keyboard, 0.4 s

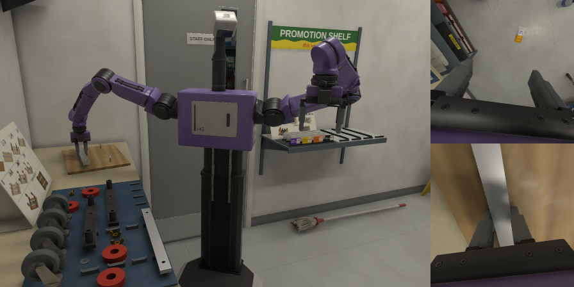R -713 510 1546, 0 100 0, 87 0 50, 30. L 314 192 869, 0 100 0, 98 0 -22, 94. Base. Camera 550, 0 27 96, 100 -2 0

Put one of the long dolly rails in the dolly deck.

R> f9 s1 x29
